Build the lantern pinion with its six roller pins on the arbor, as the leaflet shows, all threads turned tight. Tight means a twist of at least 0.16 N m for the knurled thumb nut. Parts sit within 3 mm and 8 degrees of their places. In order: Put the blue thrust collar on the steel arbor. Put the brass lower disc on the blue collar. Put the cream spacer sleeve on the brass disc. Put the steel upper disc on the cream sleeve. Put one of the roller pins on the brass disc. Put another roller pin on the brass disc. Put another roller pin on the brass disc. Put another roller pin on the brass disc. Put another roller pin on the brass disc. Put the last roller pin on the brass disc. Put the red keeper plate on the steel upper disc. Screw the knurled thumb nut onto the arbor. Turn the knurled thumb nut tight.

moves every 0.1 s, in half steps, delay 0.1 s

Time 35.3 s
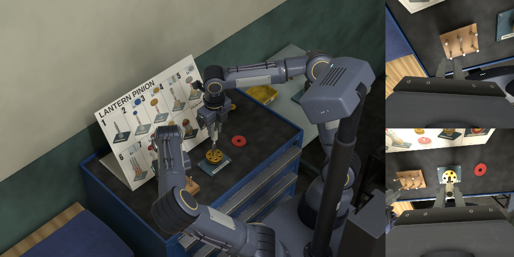C547 R508841566500600500572500569021e586775568 L474859525501600500593499537016e482784449

R504530499
R503532501
R502536499
R502538499
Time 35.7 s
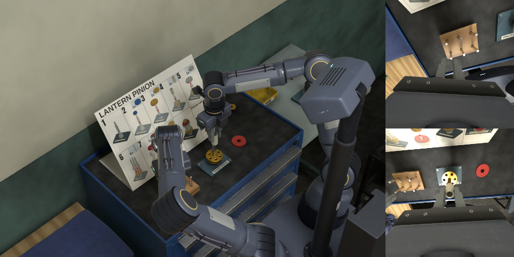C547 R508847566500600500572500569021e585776569 L474859525501600500593499537016e482784449

R504550499
R504556499
R502550499
R502532499
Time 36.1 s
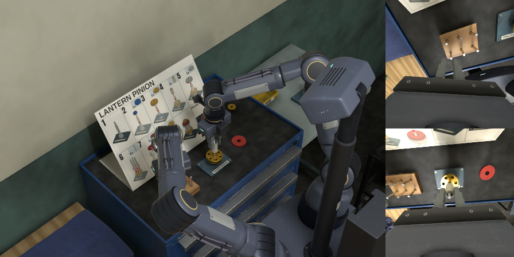C547 R508857566500600500572500569021e583777570 L474859525501600500593499537016e482784449

R503516498
R504504499
hold
hold
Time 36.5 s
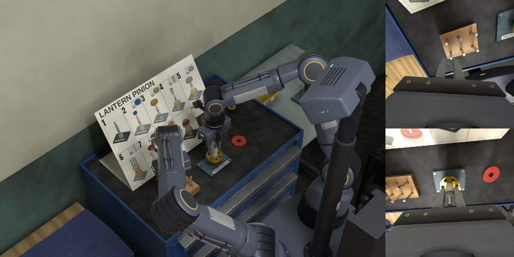C547 R508862566500600500572500569021e582778571 L474859525501600500593499537016e482784449

R503502501500500500512
hold
hold
hold
hold
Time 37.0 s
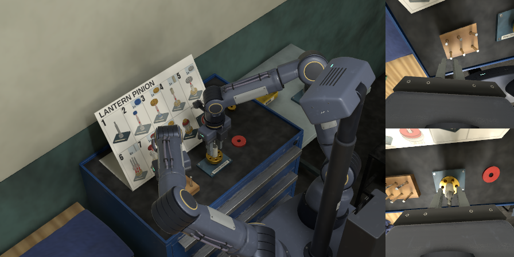C547 R508862566500600500572500569033e582778571 L474859525501600500593499537016e482784449

hold
R502476499
R502452499500500500538
R502424499
R505414504
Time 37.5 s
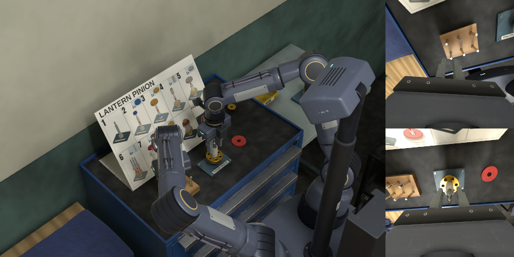C547 R508858566500600500572500569033e583777570 L474859525501600500593499537016e482784449

R513432533
R524460566500498500500
R531492591
R533508598500498500500e521512531
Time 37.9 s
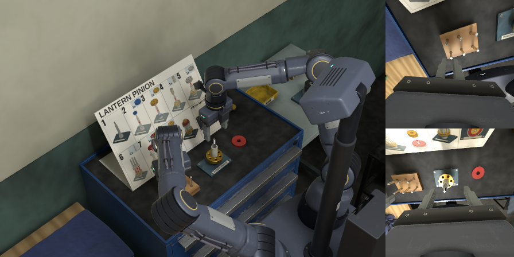C547 R510844572500600500572500569071e588775570 L474859525501600500593499537016e482784449

R533516601500496500500
R532516599
R535516600502498499500
R533516598502498499500
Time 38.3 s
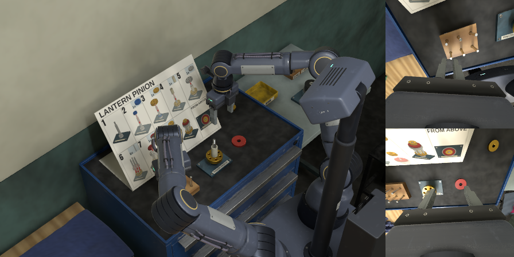C547 R516847593500600500571500571071e592778576 L474859525501600500593499537016e482784448

R533516598500496500500
R531514598
R532516599500498500500
R528516597502498499500
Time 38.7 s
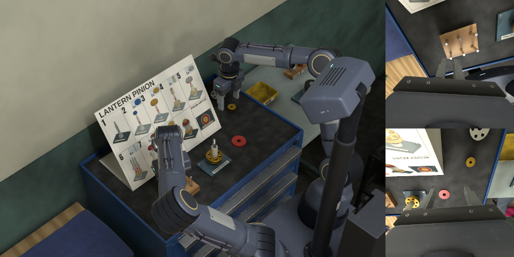C547 R522850614500600499569500572071e593781582 L474859525501600500593499537016e482784448

R517522600503496501500
R502528595
R483536592500498500500
R466542584500498500500
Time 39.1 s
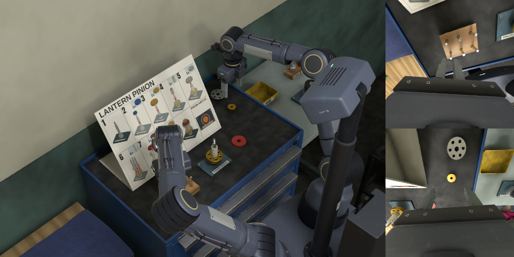C547 R526855635500600500567500574071e589789589 L474859525501600500593499537016e482784448

R452548572500496500500
R450550558
R461548539503498501500
R479542519
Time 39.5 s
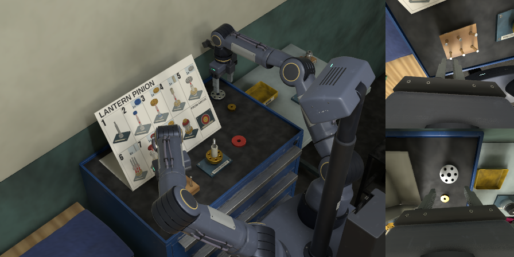C547 R517864650501600499566501575071e575806597 L474859525501600500593500537016e482784448

R495524506
hold
hold
hold
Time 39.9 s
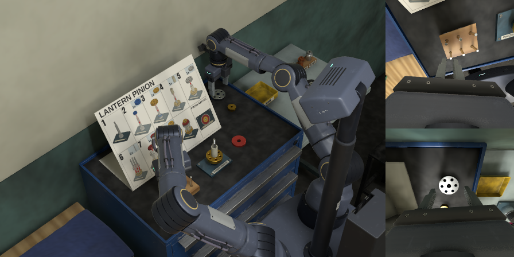C547 R514870653500600500566500575071e571811599 L474859525501600500593499537016e482784448

hold
R501498497
R501498494
hold
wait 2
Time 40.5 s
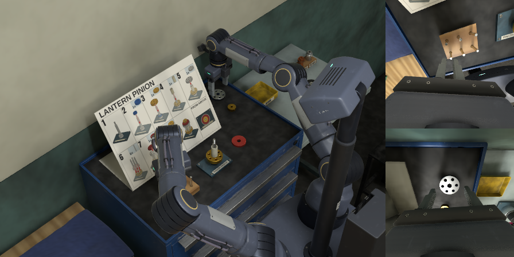C547 R514870653500600500566500575071e571810599 L474859525501600500593499537016e482784448

R502516499
R499534498
R499544498
R499538498
R501524497
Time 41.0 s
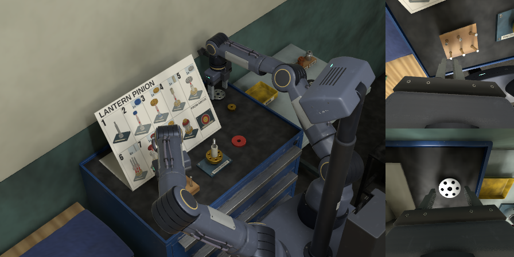C547 R514876653500600500566500575071e571812599 L474859525501600500593499537016e482784448

hold
hold
hold
R502498499500498500460
R502498499500498500460
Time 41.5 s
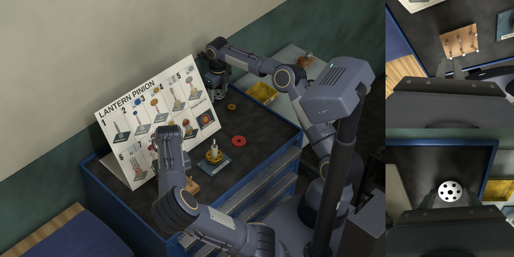C547 R514879653500600500566500575071e571813600 L474859525501600500593499537016e482784448

R502498499500500500460
hold
R502500499500500500460
R502498499500500500490
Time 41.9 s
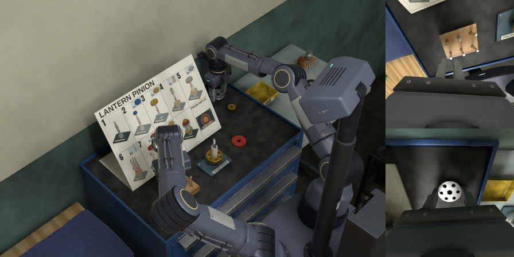C547 R514879653500600500565500576057e571813600 L474859525501600500593499537016e482784448

R503498498500500500490
R503500498500500500490
hold
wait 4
R501476497
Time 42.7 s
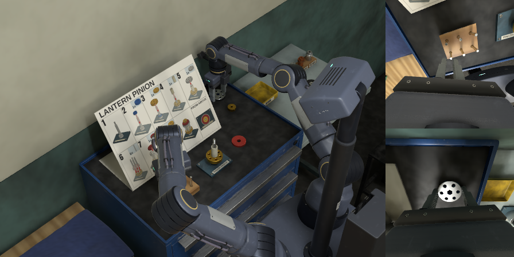C547 R514879653500600500565500576057e571813600 L474859525501600500593499537016e482784448

R505452494
R516428481501502502500
R533418463e546438486
R546420447500502500500
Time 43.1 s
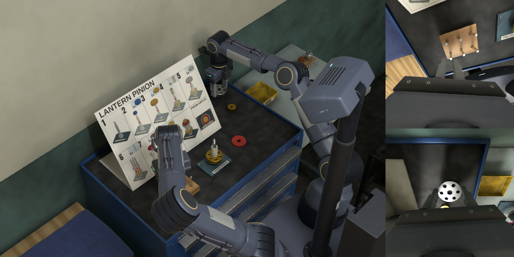C547 R516870651500600500566500575057e573809598 L474859525501600500593499537016e482784448

R553432432500504500500
R541444418
R528450406
R508458398499502498500
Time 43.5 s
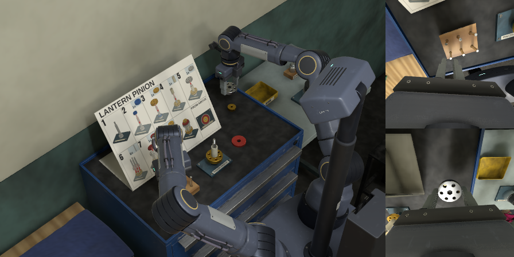C547 R525856636500600501567500574057e587792592 L474859525501600500593499537016e482784448

R495464394
R483470393498502501500
R474474394498502501500
R470478397
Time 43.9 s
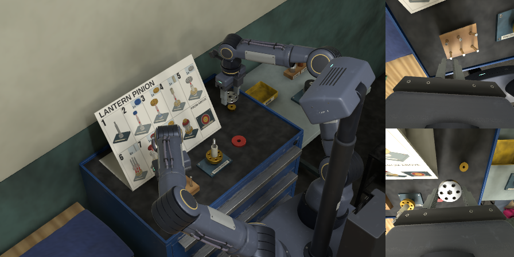C547 R523850615500600501568500573057e593782582 L474859525501600500593499537016e482784448

R469478395499502498500
R471478394500504500500
R472476396
R472476396
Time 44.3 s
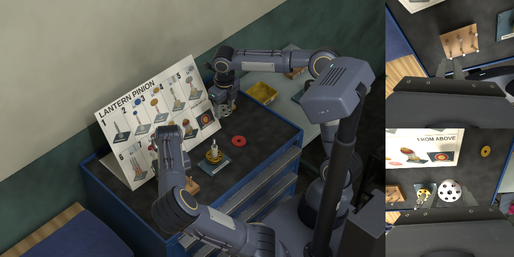C547 R516846594500600501570499571057e592778576 L474859525501600500593499537016e482784449

R472478398500502500500
R470480399e476496483
R473486404498502501500
R484506434
